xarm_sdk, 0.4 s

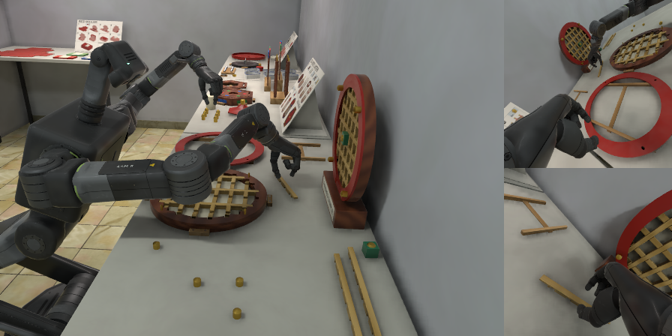R 680 80 44, 5 1 -100, 95 30 5, 17, tips 15 24 124, 15 69 125, 7 43 74, -10 41 66, -21 39 60. L 398 474 154, 13 -11 -99, -76 63 -17, 15, tips 15 -26 124, 15 -69 125, 6 -43 74, -10 -40 66, -22 -39 59. Base. Camera 593 -975 547, -1 91 -42, 100 3 4
right.set_servo_cartesian([680.0, 79.9, 43.8, 176.9, 0.2, 107.8])
right.set_gripper_position(148)
right.move_thumb(15.3, 24.2, 124.3)
right.move_index(15.3, 68.7, 125.3)
right.move_middle(6.7, 43.3, 73.7)
right.move_ring(-9.7, 40.5, 66.4)
right.move_little(-21.3, 39.0, 59.8)
left.set_servo_cartesian([398.1, 474.3, 154.4, -170.2, -0.1, -129.6])
left.set_gripper_position(136)
left.move_thumb(15.3, -25.6, 124.5)
left.move_index(15.1, -68.7, 125.3)
left.move_middle(6.0, -43.2, 74.3)
left.move_ring(-10.1, -40.4, 65.9)
left.move_little(-21.7, -38.9, 59.5)
base.move(0.0, 0.0, 0.0)

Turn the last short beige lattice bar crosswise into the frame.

right.set_servo_cartesian([678.8, 78.4, 21.0, 176.9, 0.2, 107.8])
right.set_gripper_position(79)
right.move_thumb(15.3, 29.2, 124.3)
right.move_index(15.3, 62.8, 125.3)
right.move_middle(6.6, 43.3, 73.9)
right.move_ring(-9.7, 40.5, 66.0)
right.move_little(-21.1, 39.0, 59.8)
left.set_servo_cartesian([398.0, 474.4, 154.4, -170.2, -0.1, -129.5])
left.set_gripper_position(137)
left.move_thumb(15.3, -25.3, 124.5)
left.move_index(14.9, -68.3, 125.2)
left.move_middle(6.0, -43.4, 74.7)
left.move_ring(-10.1, -40.4, 65.8)
left.move_little(-21.0, -39.1, 58.6)
